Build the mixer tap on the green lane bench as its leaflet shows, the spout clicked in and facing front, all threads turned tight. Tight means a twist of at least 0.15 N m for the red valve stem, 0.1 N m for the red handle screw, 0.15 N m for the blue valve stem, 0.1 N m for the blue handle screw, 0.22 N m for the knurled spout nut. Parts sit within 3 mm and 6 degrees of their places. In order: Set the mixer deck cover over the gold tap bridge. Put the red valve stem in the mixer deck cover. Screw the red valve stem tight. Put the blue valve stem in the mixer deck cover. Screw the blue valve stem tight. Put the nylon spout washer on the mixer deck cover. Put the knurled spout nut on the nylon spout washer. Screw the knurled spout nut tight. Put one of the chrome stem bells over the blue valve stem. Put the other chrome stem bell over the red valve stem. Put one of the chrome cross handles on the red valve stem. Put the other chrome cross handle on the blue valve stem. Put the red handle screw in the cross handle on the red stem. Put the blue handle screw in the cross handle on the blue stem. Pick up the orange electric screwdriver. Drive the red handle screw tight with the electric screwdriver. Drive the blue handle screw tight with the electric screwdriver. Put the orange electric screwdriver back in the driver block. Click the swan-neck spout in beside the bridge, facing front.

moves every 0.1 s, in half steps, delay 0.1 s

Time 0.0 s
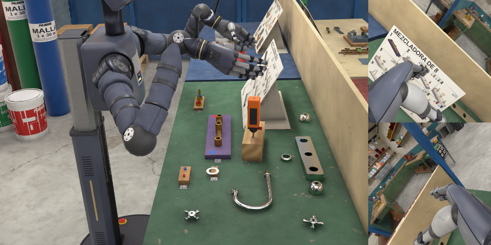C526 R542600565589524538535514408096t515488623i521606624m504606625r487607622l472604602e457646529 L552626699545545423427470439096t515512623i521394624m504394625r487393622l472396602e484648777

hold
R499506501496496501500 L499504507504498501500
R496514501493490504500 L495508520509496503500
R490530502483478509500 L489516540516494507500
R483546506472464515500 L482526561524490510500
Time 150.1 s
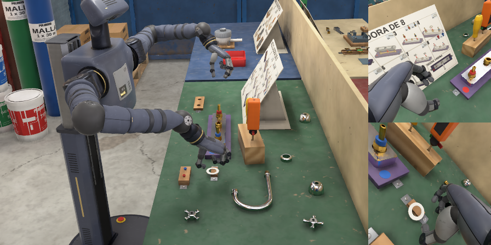C526 R511699574500600500597500522034t516513611i515581611m506543574r490540566l478539560e425625524 L526667718488591460405501531038t515480624i523426625m506427626r490459566l479461560e448638792

L503494589490440502500e428520502
L503496583493450502500e442516499
L502496575493460502500e452512498
L502500558496472501500e469508498
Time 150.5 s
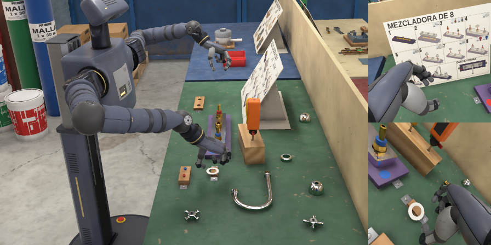C526 R511699574500600500597500522034t516513611i515581611m506543574r490540566l478539560e425625524 L528666736505588452400501490038t515479624i523426625m506427626r490459566l479461560e432643793

L502500538499482501500
L502500521500490500500
hold
hold
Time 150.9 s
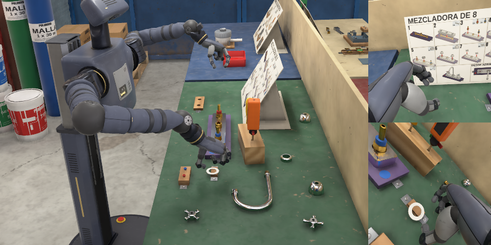C526 R511699574500600500597500522034t516513611i515581611m506543574r490540566l478539560e425625524 L528666744511587451402500478038t515479624i523426625m506427626r490459566l479461560e427644792

R500500500
R500506503
R499512510
R497520514
R496528516
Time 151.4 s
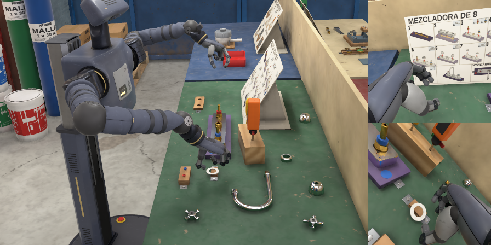C526 R510700575500600500597500522034t516513611i515581611m506543574r490540566l478539560e426625524 L528666744511587452402500478038t515480624i523426625m506427626r490459566l479461560e427644792

R496530516
R497526514
R499518507
R500512503
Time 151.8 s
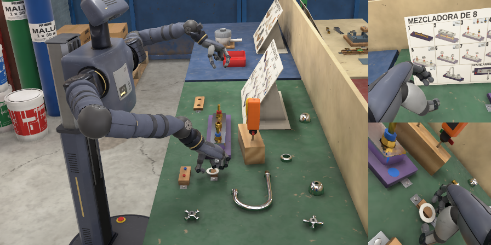C526 R510706578500600500597500522034t516513611i515581611m506543574r490540566l478539560e428628524 L528666744511587452402500478038t515480624i523426625m506427626r490459566l479461560e427644792

hold
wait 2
Rt500504496i501496496
hold
Ri501496497
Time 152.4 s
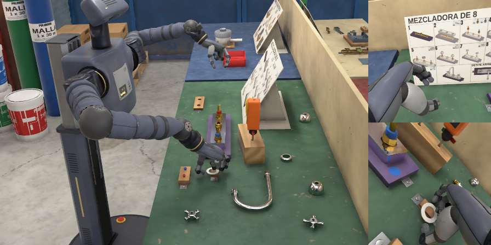C526 R510707578500600500597500522033t516514610i516579611m506543574r490540566l478539560e429629524 L528666744511587452402500478038t515479624i523426625m506427626r490459566l479461560e427644792

Rt500503498i500496499
Rt501505499i501495500
Rt501505500i500495500
Ri501495500
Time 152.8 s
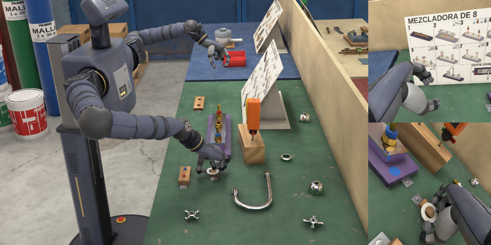C526 R510707578500600500597500522025t516519606i516574607m506543574r490540566l478539560e429629524 L528666744511587452402500478038t515480624i523426625m506427626r490459566l479461560e427644792

Rt500498500i500499500
Rt499500499i500498499m500500498r500500499l501500499
Rm500500497r500500497l501500497
Ri500498499m500500497
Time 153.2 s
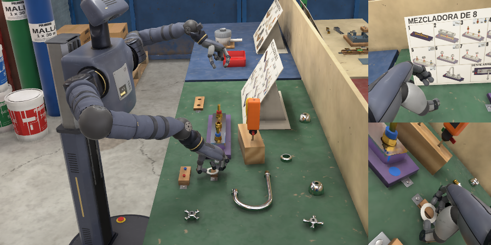C526 R510707578500600500597500522023t516520606i517571608m506543574r490540566l479539560e429629524 L528666744511587452402500478038t515480624i523426625m506427626r490459566l479461560e427644792

Rt500502500m500500497r500500497
R500496500m500500497r500501498l500501498
R500490500t501501500
R500484500r500501498
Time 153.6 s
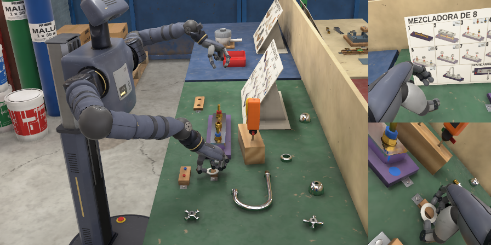C526 R510707578500600500597500522022t516520607i517571607m506543570r490540562l479539556e429629524 L528666744511587452402500478038t515480624i523426625m506427626r490459566l479461560e427644792

R500482500
R500484500t500502499i501496499
hold
R499498499
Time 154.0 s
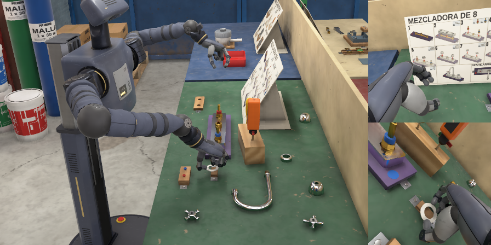C526 R510704578500600500597500522022t517520607i517571607m506543569r490541561l479540555e428627524 L528666744511587452402500478038t515480624i523426625m506427626r490459566l479461560e427644792

hold
hold
hold
R500488506
R502476513
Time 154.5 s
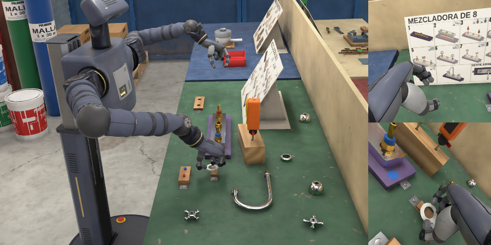C526 R510703578500600500597500522022t517521607i517571608m506543569r490541560l479540555e428627524 L528666744511587452402500478038t515480624i523426625m506427626r490459566l479461560e427644792

R503456523500502500500e510474507
R505438532
R508426544
R508424552
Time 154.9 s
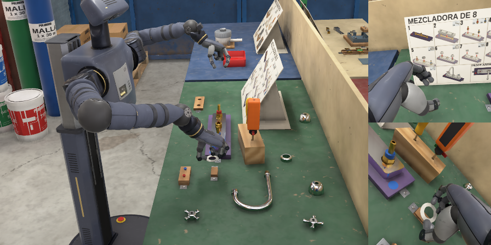C526 R510695582500600500598500521022t517521607i517571608m506543569r490541560l479540555e429623525 L528666744511587452402500478038t515479624i523426625m506427626r490459566l479461560e427644792

R509436565500502503500
R510454576e554462536
R514474589500502500500e567468546
R514488597e576476554
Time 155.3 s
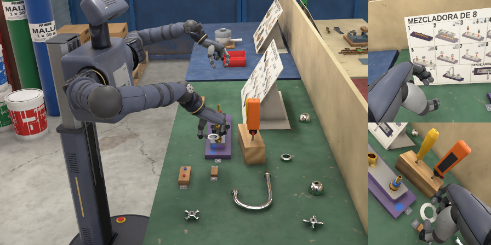C526 R512681596499600500598501521022t517521607i517571608m506543569r490541560l479540555e438615531 L528666744511587452402500478038t515480624i523426625m506427626r490459566l479461560e427644792

R514498603500502500500e580484561
R514500603500504500500e580488570
R514504600e573492571
R514510597501502499500e567498574
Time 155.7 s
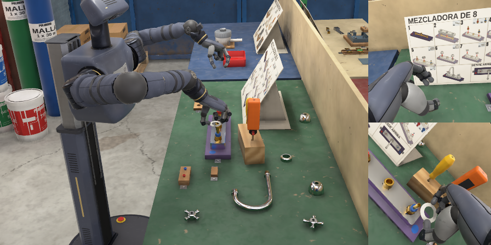C526 R516680617499600500598501519022t517521607i517571608m506543569r490541560l479540555e455611544 L528666744511587452402500478038t515479624i523426625m506427626r490459566l479461560e427644792

R513524590e562508574
R511536580
R509542565
R506544551
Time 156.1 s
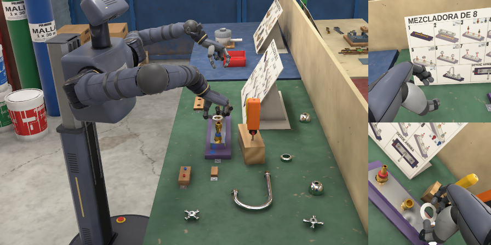C526 R519685637500600500598500518022t517521607i517571608m506543569r490541560l479540555e468612559 L528666744511587452402500478038t515479624i523426625m506427626r490459566l479461560e427644792

R505534535500502500500
R502522521
R500510511
R500504503
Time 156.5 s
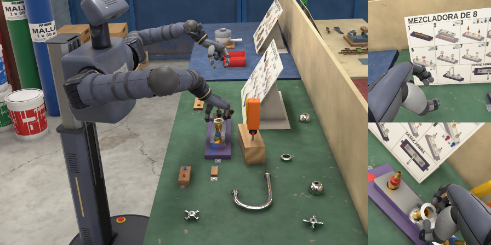C526 R520692646499600500599501517022t517521607i517571608m506543569r490541560l479540555e474617567 L528666744511587452402500478038t515480624i523426625m506427626r490459566l479461560e427644792

hold
hold
R499502499t499502499i500497500
R499504499
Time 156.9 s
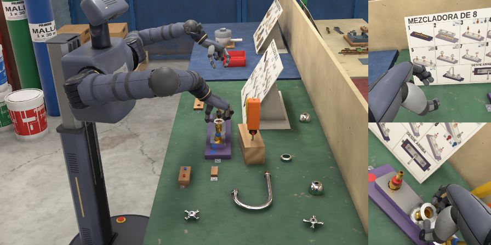C526 R520692646499600500599501517022t517521607i517571608m506543569r490541560l479540555e475618568 L528666744511587452402500478038t515480624i523426625m506427626r490459566l479461560e427644792

R499506499
R500508500
R500510500
R500510500
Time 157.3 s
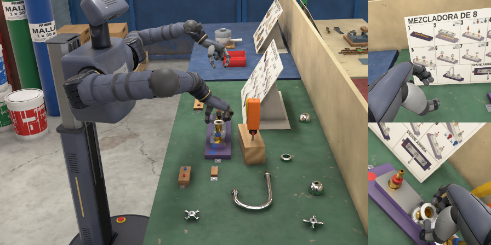C526 R520694646500600500599500517022t517521607i517572608m506543569r490541560l479540555e475619568 L528666744511587452402500478038t515480624i523426625m506427626r490459566l479461560e427644792

R500510500e501500501
R500510500e501500501
Rt500502500i500497499
R501502499i500498499
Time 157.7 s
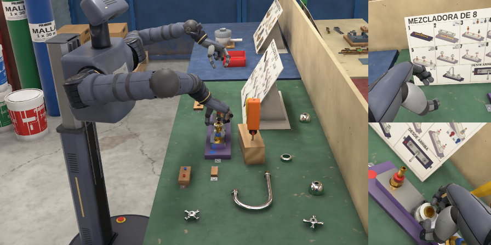C526 R520696646499600500599501517020t516522606i517569608m506543569r490541560l479540555e475619568 L528666744511587452402500478038t515480624i523426625m506427626r490459566l479461560e427644792

Rt500503500
Ri500499500
Rt500502499
R503504500
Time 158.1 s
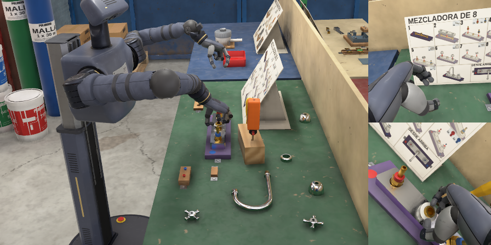C526 R520696646500600500599500517018t516523607i517567607m506543569r490541560l479540555e475620568 L528666744511587452402500478038t515480624i523426625m506427626r490459566l479461560e427644792

R503510500
R503512500
R503512500
R503508500
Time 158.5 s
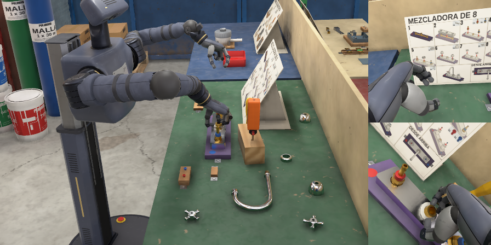C526 R520698646499600500599501517017t517523607i517567607m506543569r490541560l479540555e476621568 L528666744511587452402500478038t515480624i523426625m506427626r490459566l479461560e427644792

hold
hold
hold
Rt500499500i500503501m500500501r500500501l500500501
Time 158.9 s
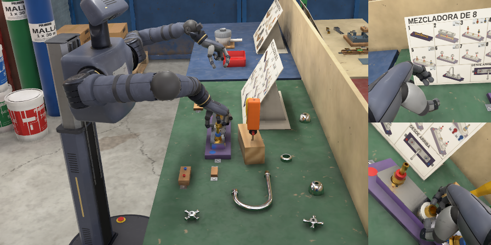C526 R520698646500600500599500517017t517523607i517567607m506543569r490541560l479540555e476621568 L528666744511587452402500478038t515480624i523426625m506427626r490459566l479461560e427644792

Rt499494502i498509503m500500503r500499503l500500502
Rt499491502i498513503m500500505r500499505
Rt499492502i498512503l500500502
Ri499508502l500500502
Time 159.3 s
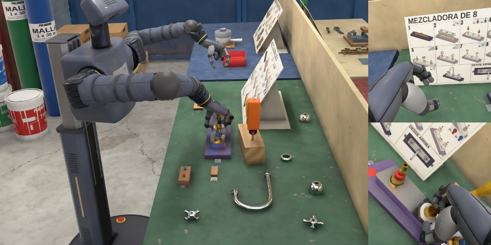C526 R520698646500600500599500517028t516516609i516575609m506543573r490540564l479540557e476621568 L528666744511587452402500478038t515479624i523426625m506427626r490459566l479461560e427644792

R499502499500500500500i499506502
R499494499t500498501i500501500
R499484499l500499501
R500474500
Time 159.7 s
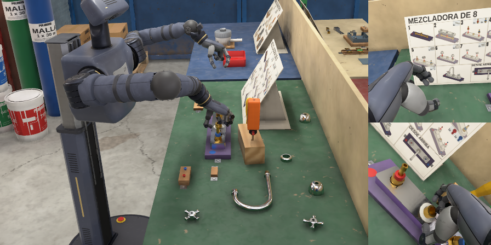C526 R520697646500600500599500517034t516513609i515582611m506543574r490540566l478540559e476621568 L528666744511587452402500478038t515479624i523426625m506427626r490459566l479461560e427644792

R500470500i500499500
R500474500t500501500l501500500
R500482500e496482501
R500490500
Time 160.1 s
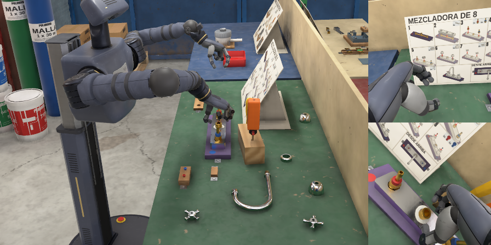C526 R520692646500600500599500517034t516513610i515580610m506543574r490540566l479539559e475618567 L528666744511587452402500478038t515479624i523426625m506427626r490459566l479461560e427644792

hold
hold
hold
R500492497
R500482494
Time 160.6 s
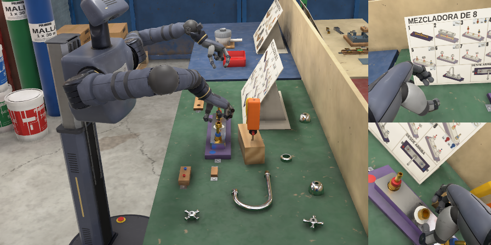C526 R520691646500600500599500517033t516514610i515580610m506543574r490540566l479539559e474616568 L528666744511587452402500478038t515480624i523426625m506427626r490459566l479461560e427644792

R501472476503502500500
R502466455506504500500
R500464425510508501500
R493468401513510501500e435492409
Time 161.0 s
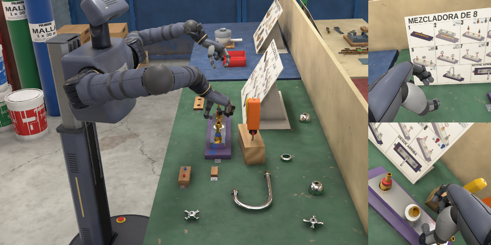C526 R521685639500600503599500515033t516514610i515580610m506543574r490540566l479539559e471614562 L528666744511587452402500478038t515480624i523426625m506427626r490459566l479461560e427644792

R483472386516514501500e415496395
R473474379518516501500e400508394
R467476376520516503500e386516400
R470474376520516503500e379518413
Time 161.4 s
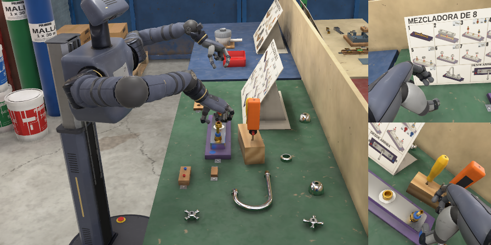C526 R516679615500599515600499504033t516514610i515580610m506543574r490540566l479539559e453614541 L528666744511587452402500478038t515479624i523426625m506427626r490459566l479461560e427644792

R486474380518516501500e386522431
R503476383520516500500e400522450
R527478386520516500500
R547478389518518498500
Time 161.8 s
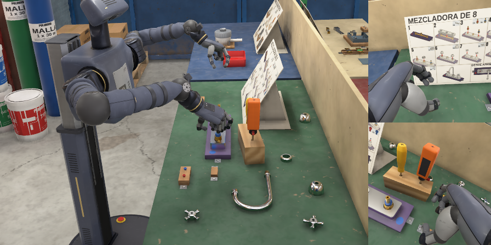C526 R514673590503595530600499492033t516514610i515580610m506543574r490540566l479539559e429619526 L528666744511587452402500478038t515480624i523426625m506427626r490459566l479461560e427644792

R561478392518518498500
R565478393518516498500
R558480395517514497500
R547486400514514497500
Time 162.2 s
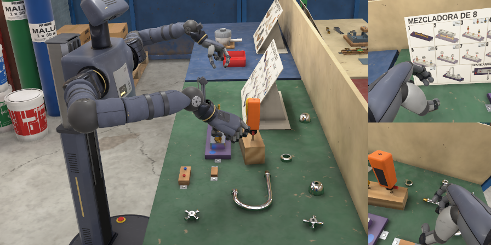C526 R527668567509590542598500480033t516514610i515580610m506543574r490540566l479539559e423623523 L528666744511587452402500478038t515480624i523426625m506427626r490459566l479461560e427644792

R531490413508510497500e503506500
R520494430506508497500
R512498453504506499500
R505500472
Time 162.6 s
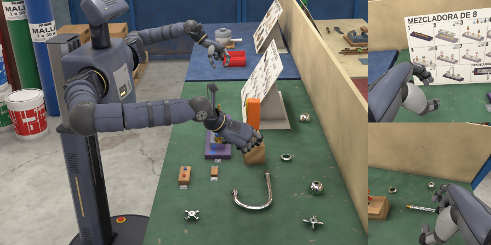C526 R533666549513587548596500473033t516514610i515580610m506543574r490540566l479539559e423625523 L528666744511587452402500478038t515480624i523426625m506427626r490459566l479461560e427644792

R503500486
hold
hold
hold
B504500500
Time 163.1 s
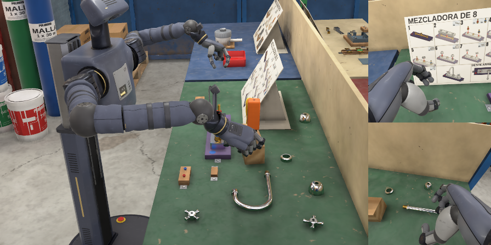C526 R533666547514587548596500472033t516514610i515580610m506543574r490540566l479539559e423626523 L528666744511587452402500478038t515480624i523426625m506427626r490459566l479461560e427644792

B516500500
B528500500
B533500501
B526500501
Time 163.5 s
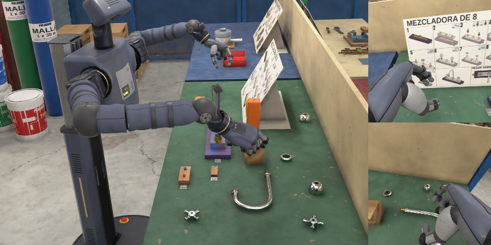C526 R538665545514587548596500472033t516514610i515580610m506543574r490540566l479539559e429626521 L533665742511587451402501478038t515480624i523426625m506427626r490459566l479461560e433644790

B512500504
R486492503500500497500 B501500513
B498500529
R496494504 L493498504 B499500546
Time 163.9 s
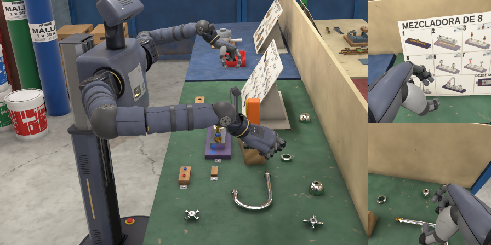C526 R548667545513587548597500474033t516514610i515580610m506543574r490540566l479539559e437626520 L540666741511587452403500477038t515479624i523426625m506427626r490459566l479461560e437644789

L506504503 B500500558
R511504503 B501500564
B500500564
B500500557
